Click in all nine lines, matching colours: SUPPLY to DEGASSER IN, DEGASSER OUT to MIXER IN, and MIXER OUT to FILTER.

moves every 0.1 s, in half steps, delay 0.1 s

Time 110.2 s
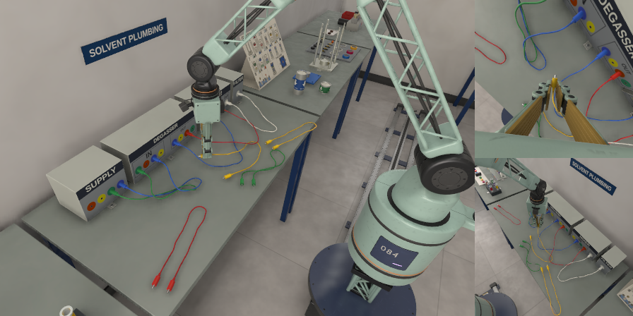C540 R475683474502600500493500600012e559520451

R410502500502564504500
R412502501500562504500
R419504501500558504500
R429510504500546504500
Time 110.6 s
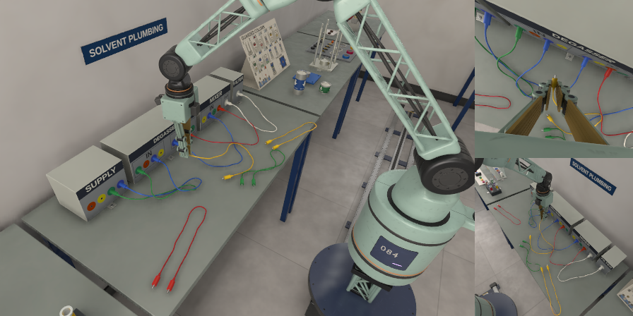C540 R456683474502600500539500592012e548530451

R444518508502530504500
R456526514502514504500
R464530517500504504500
R476524515
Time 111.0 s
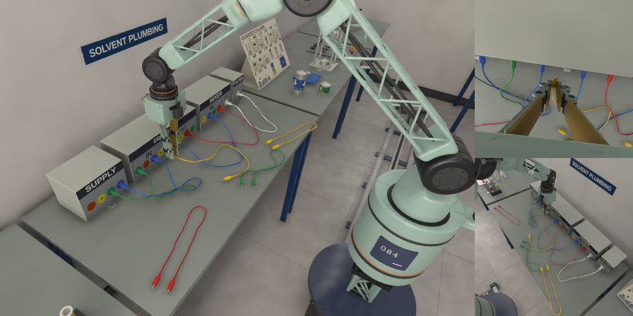C540 R445688477502600500552499585012e540539453

R488512508
R495504503
hold
hold
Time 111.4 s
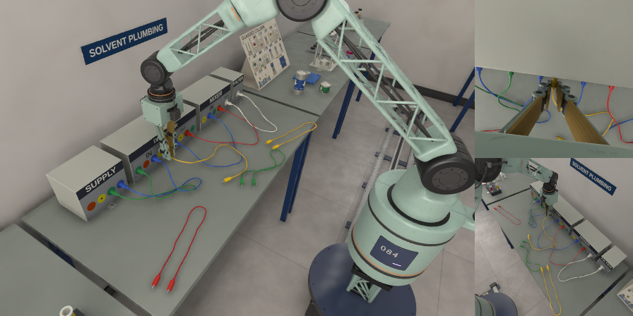C540 R443689478500600500552500585012e539540454

hold
R500502500
R498502501
R494502505
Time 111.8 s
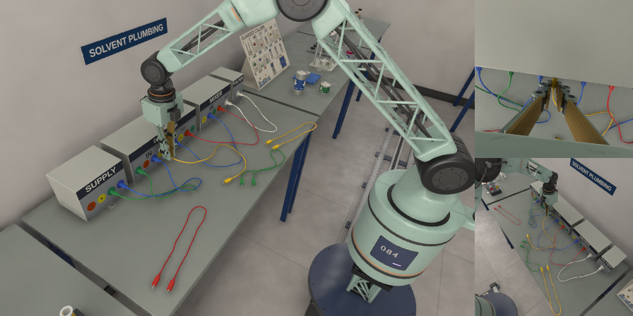C540 R443690478500600500552500585012e539541454

R490500507
R490500507
R490500507
R486500509
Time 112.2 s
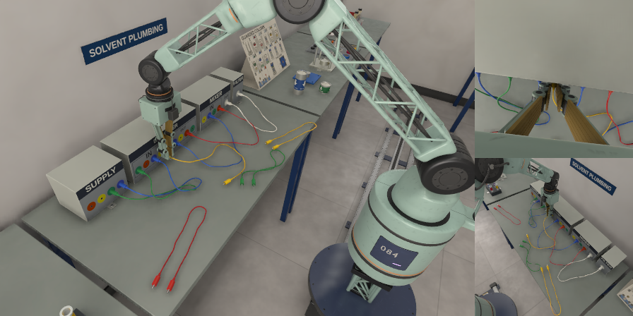C540 R441690480500600500552500585012e538543455

R485500509
R481502511
R485502509
R488502508502500504500
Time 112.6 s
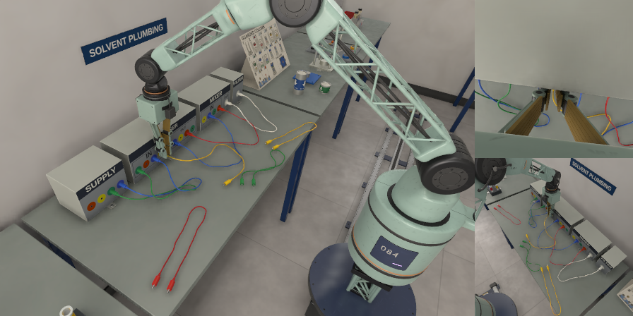C540 R439690481502600499552500585012e536545456

hold
hold
R495502503
R502502499
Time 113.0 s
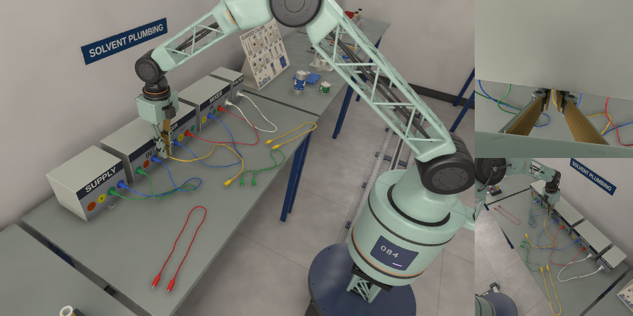C540 R440690481501600500552500585012e537544456

hold
R502500499
hold
hold
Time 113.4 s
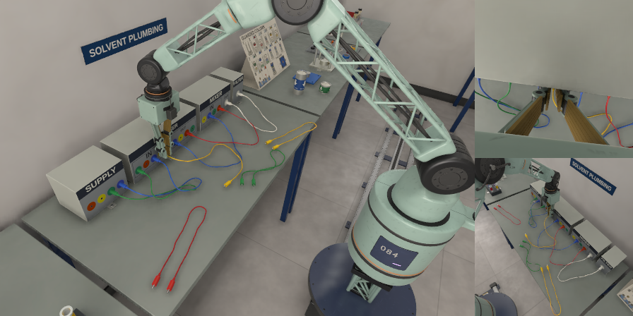C540 R440690481500600500552500585012e537543455

R502500499500502500517
hold
hold
hold
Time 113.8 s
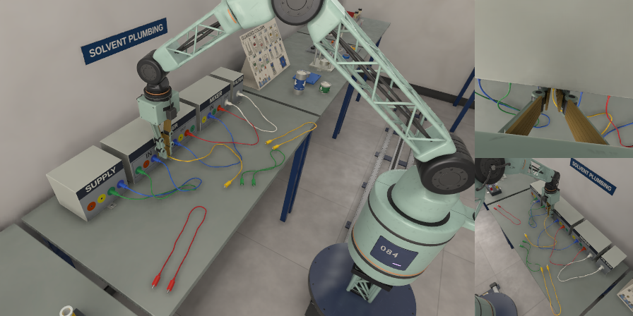C540 R440690481500600500553500585025e537543455

hold
hold
hold
hold
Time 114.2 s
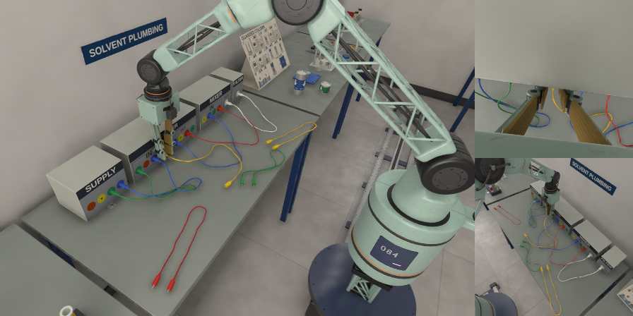C540 R440690480500600500553500585029e537543455

R504498498
R510494493
R525482484500498500500
R540474477500496500500
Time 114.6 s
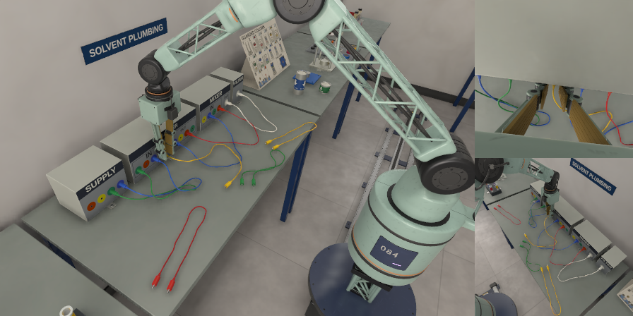C540 R442688479500600500552500585029e540540454

R553474473500490500500
R559482475499478498500
R566490480501462497500
R570500485501448497500
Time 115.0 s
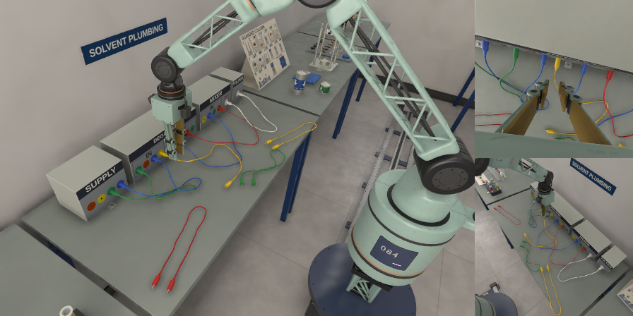C540 R455684473499600501537500593029e549529450

R574504488498438496500
R573506490498434496500
R575506489498434496500
R575506487501434497500
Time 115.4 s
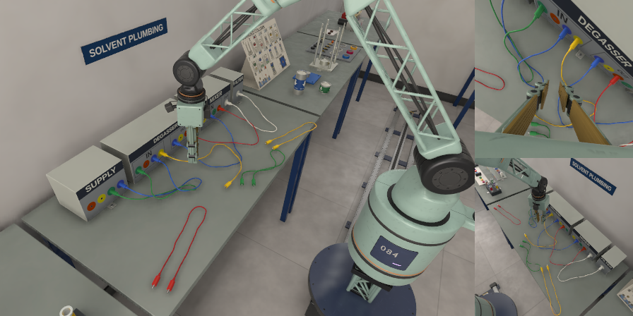C540 R472685471499600500488500599029e558521449

R575508489501436497500
R574506488500436496500
R575506489500434496500
R574506488499436498500
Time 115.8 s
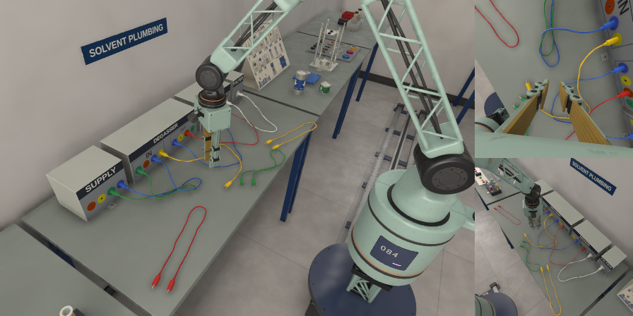C540 R488687468498600501441499581029e566515448

R564506490498444496500
R552504493500454496500
R531502496500472496500
R514502498501486497500
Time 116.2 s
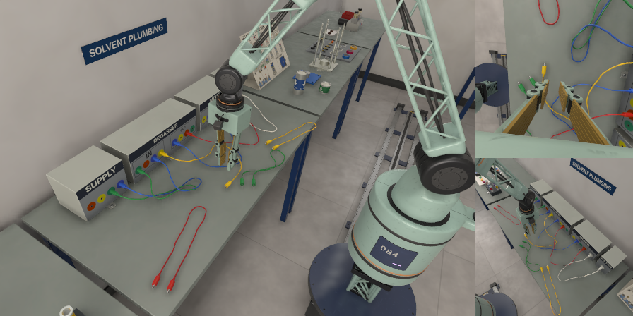C540 R500688466499600500417499556029e572511447

R504502500
hold
R500500500499500498500
hold
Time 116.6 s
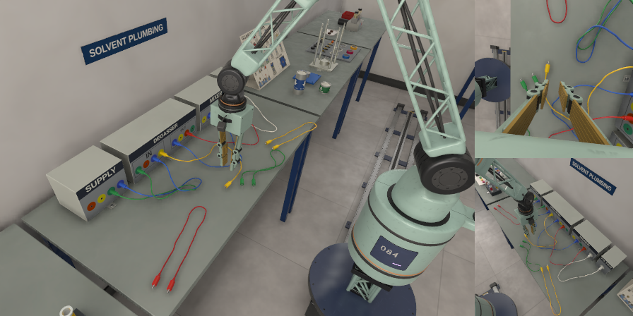C540 R501688466499600500416499554029e572511447

hold
R500500496
R501500488500502500500
R501498473500504500500
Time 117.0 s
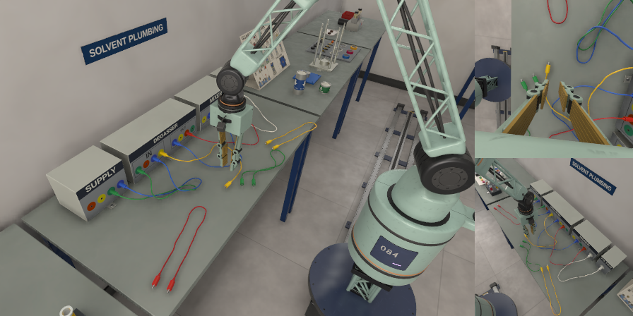C540 R501688465500600500416500554029e571511446

R499498461500504500500
R500500453500506500500
R499502456500506500500
R499500470
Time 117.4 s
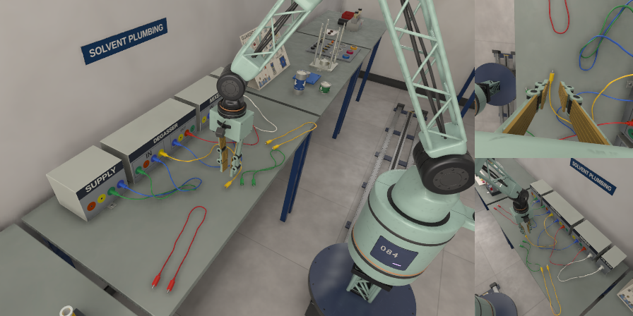C540 R501688456500600501418499558029e572510441

R500500487497502499500
R500500496
hold
hold
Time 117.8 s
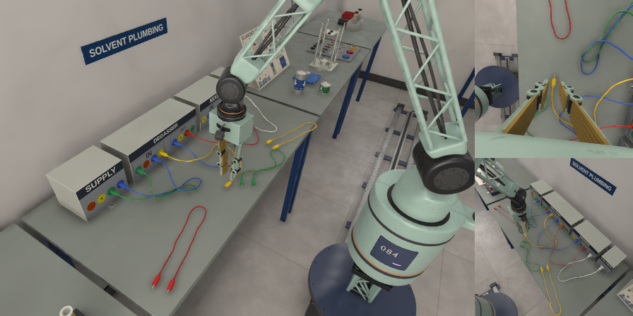C540 R501688454500600500419500558029e571510440

hold
R501508502
R504520503
R505534506
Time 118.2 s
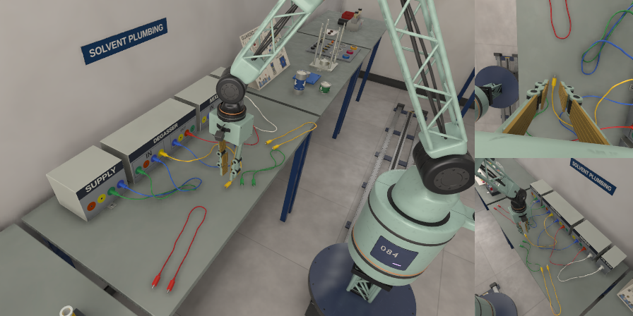C540 R501690454500600500419500558029e570511441

R506544508
R503546507
R503542505
R503526501
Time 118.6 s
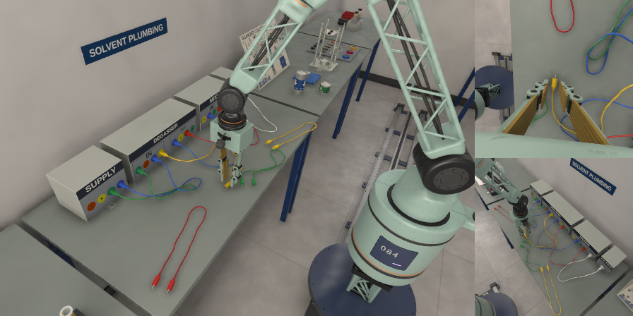C540 R502700456500600500419501559029e564516443

R500512500
R500504500
hold
hold
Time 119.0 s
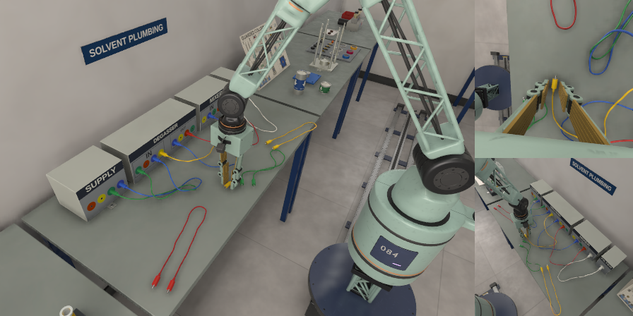C540 R502701456500600500419500558029e563516443

R500500500500500500471
hold
hold
hold
hold
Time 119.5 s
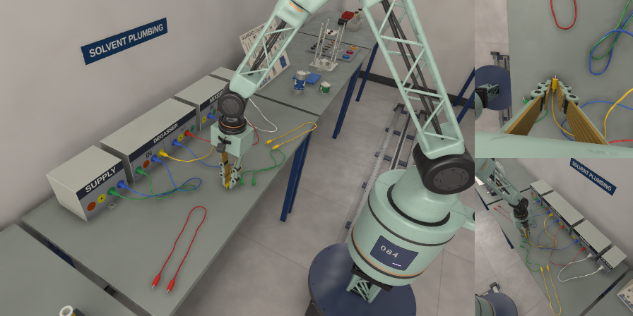C540 R502701456500600500419500558013e563516443

hold
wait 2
R500492500
R500482500
R500464500
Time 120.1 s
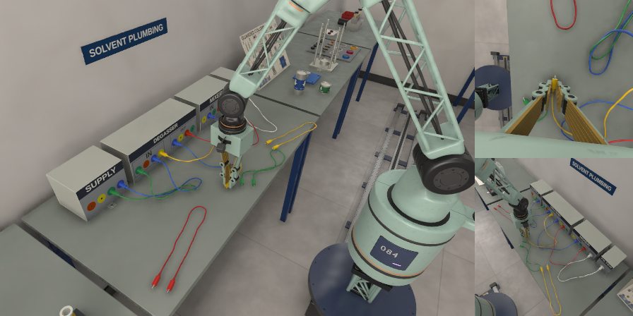C540 R502700456500600500419500558012e564515443

R497446499500502500500
R489434494500506500500
R477438489500512500500
R452456478499524498500
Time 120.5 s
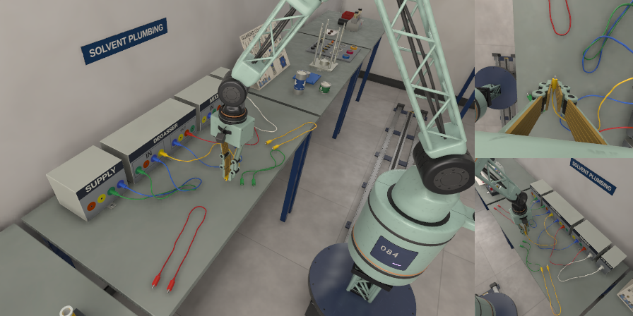C540 R500688455499600500421499561012e572509440

R428474465499534498500
R412494457499540498500
R406500456500544500500
R401502454499546503500
